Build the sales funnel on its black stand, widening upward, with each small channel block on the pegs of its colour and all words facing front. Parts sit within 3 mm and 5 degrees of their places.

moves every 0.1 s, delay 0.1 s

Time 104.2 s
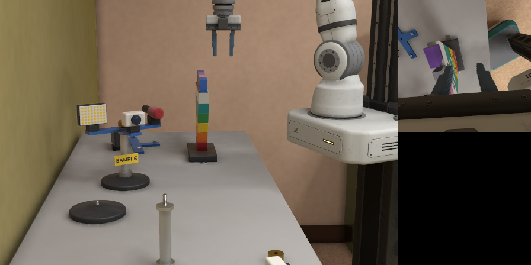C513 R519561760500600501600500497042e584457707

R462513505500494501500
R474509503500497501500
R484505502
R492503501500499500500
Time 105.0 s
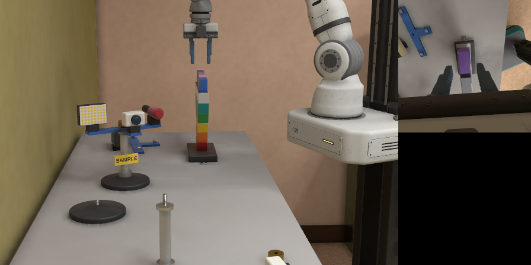C513 R504566763500600500600500505042e570462715

R500504500
R500510500
R500517500
R499521500
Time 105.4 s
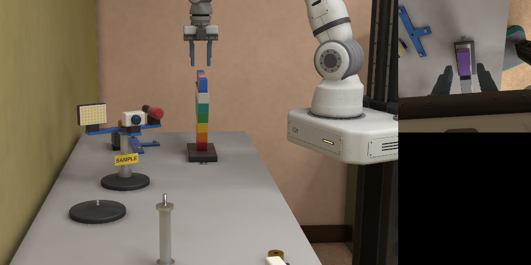C513 R504569763500600500600500505042e569463716

R499520500
R500517500500500500460
R501513500500500500460
R500508500500500500460
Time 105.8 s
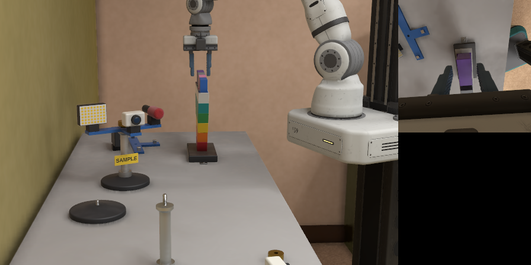C513 R504577763500600500600500505042e566465718

hold
R500501500500500501467
hold
R501500500500500500500
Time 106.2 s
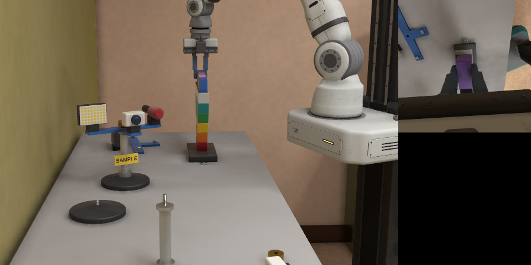C513 R504579763500600500600500505021e565465719

R500500500
hold
hold
R500493500
R500486500
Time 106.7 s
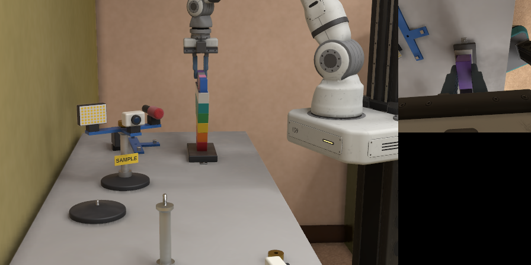C513 R504579763500600500600500505021e565465719

R500482500500497500500
R500484501500492500500
R501487501500481500500
R501490502500470500500
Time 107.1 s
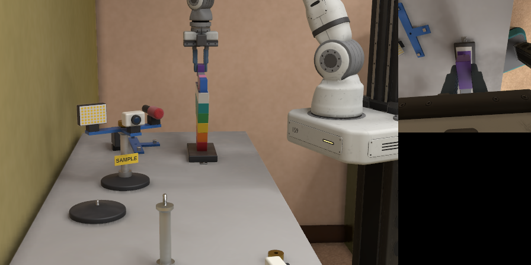C513 R504573763500600500599500511021e568464717

R502492503500460500500
R503494505500455500500
R504496505500453500500
R504498505500452499500
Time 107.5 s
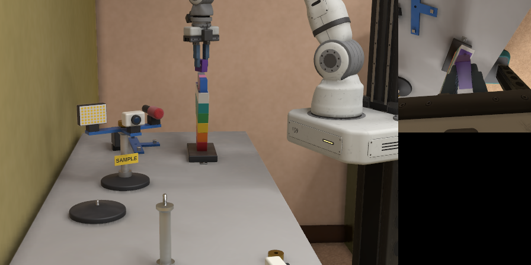C513 R504569764499600500580500560021e569463716

R504501505500451499500
R505503505500451500500
R506504503500452500500
R506503501500452500500
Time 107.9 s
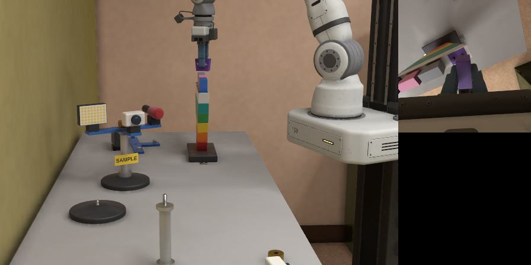C513 R506569766500600500522500598021e570463717

R506503500500452500500
R506503498500452500500
R506502496500452500500
R505500495500451500500
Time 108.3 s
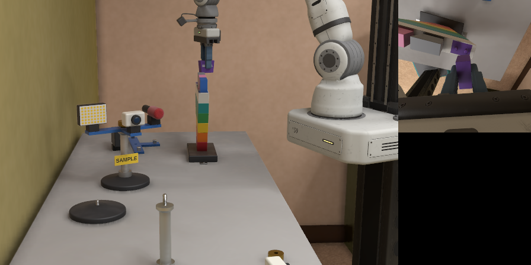C513 R509571766500600500454500589021e571463717

R505499495500451500500
R506499495500452500500
R507500496500456500500
R508501497500462500500
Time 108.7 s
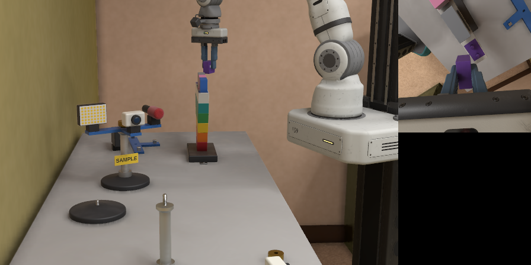C513 R511571764500600500411500545021e573461715

R508502498500473500500
R508502500500484500500
hold
R502500500500498500500
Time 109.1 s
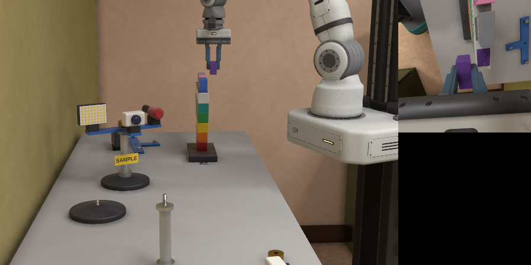C513 R515571763500600500400500496021e575461714

R500500500
hold
R499500500
R495500500
R490501499
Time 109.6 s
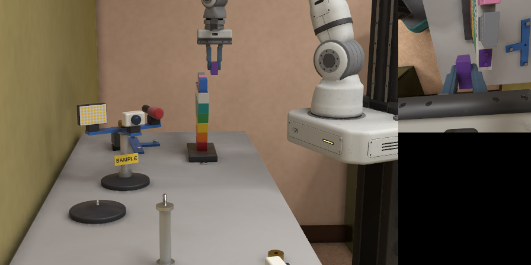C513 R515572763500600500400500495021e575461714

R484502499
R479503499
R480505500
R484506500
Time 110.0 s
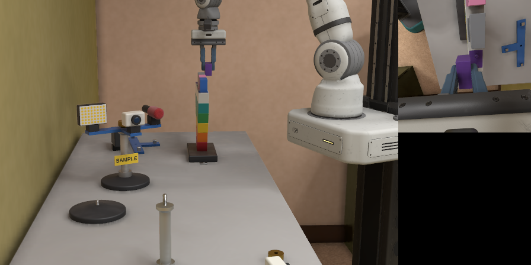C513 R509572763500600500400500495021e571462716

R490505499
R495504500
R498505500
R500507500
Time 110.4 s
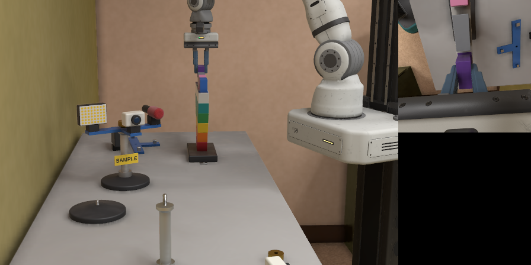C513 R504575763500600500400500495021e567464717

R500507500
R500507500
R500507500
R500506499
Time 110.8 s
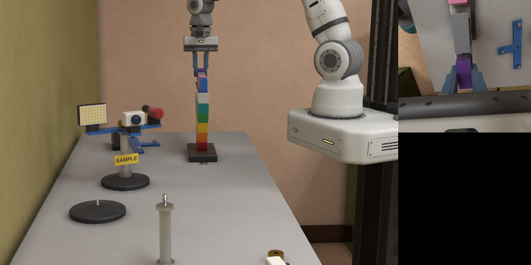C513 R504578763500600500400500495021e565465718

hold
hold
R500502500500500500517
hold
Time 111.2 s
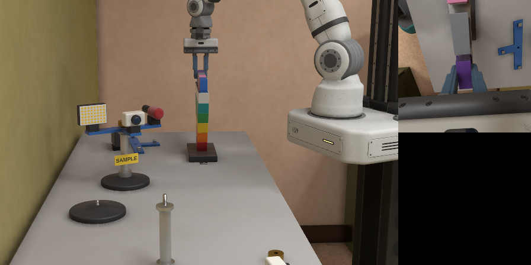C513 R504579763500600500400500495021e565465719

hold
hold
hold
hold
R501494500
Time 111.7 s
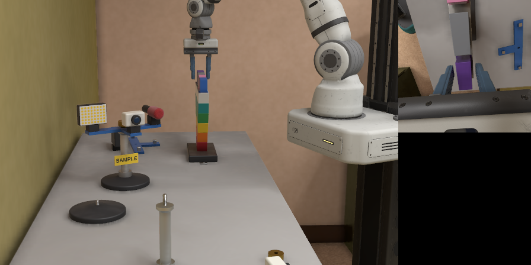C513 R504579763500600500400500495038e565465719

R501486499
R502477499
R505470499500500500532
R517467498500503499500
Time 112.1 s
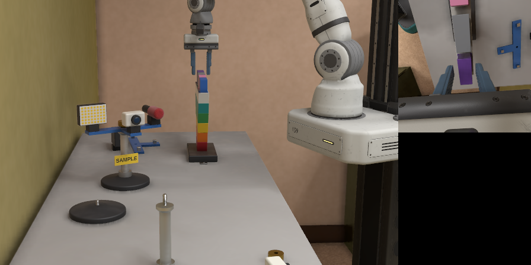C513 R504574763500600500400500495038e567464717

R532468495500506500500
R545472493500508500500
R551478492499508500500
R549485493499507499500
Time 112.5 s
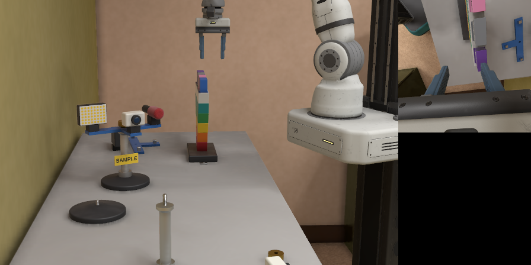C513 R516561761499600500400499502060e580458709

R543490494500506499500
R531494496500504499500
R519496497
R509499499
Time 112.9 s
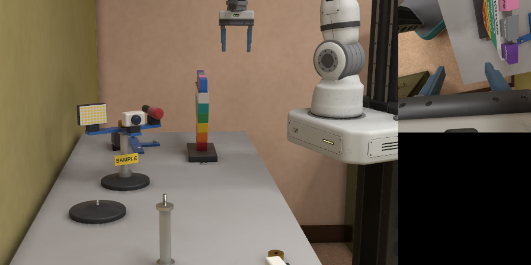C513 R534556758500600500401500511070e593455700

R503500500
hold
hold
hold
